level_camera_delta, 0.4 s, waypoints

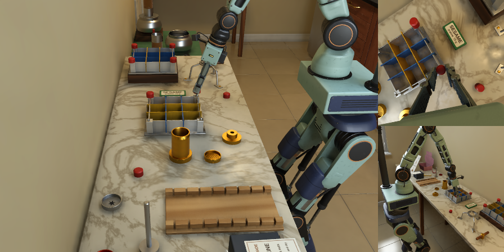R 45 607 1271, -32 95 6, 21 0 98, 28. Base. Camera 704, 1 53 85, 100 -1 0

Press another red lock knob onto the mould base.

R502519498500500500472 B501501500
